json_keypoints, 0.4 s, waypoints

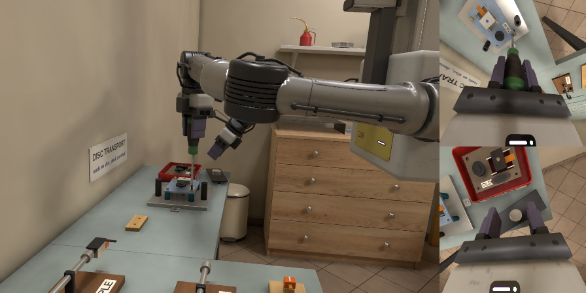R 492 -309 93, 55 -13 -82, -23 -97 0, 50. L 545 -36 207, -1 0 -100, -65 76 0, 29. Base. Camera 461 836 350, 1 -98 -20, -100 -3 5
{"right": {"points": [425.2, -293.2, 191.9, 499.6, -274.9, 93.0, 483.4, -343.4, 93.2]}, "left": {"points": [546.3, -35.2, 326.7, 529.3, -17.0, 206.8, 561.2, -54.2, 206.6]}, "base": [0.0, 0.0, 0.000]}

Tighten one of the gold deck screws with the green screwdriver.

{"right": {"points": [425.5, -293.0, 191.7, 499.9, -274.7, 92.8, 483.8, -343.2, 93.0]}, "left": {"points": [545.8, -35.8, 324.5, 545.7, -25.4, 204.5, 544.9, -45.8, 204.5]}, "base": [0.0, 0.1, 0.000]}
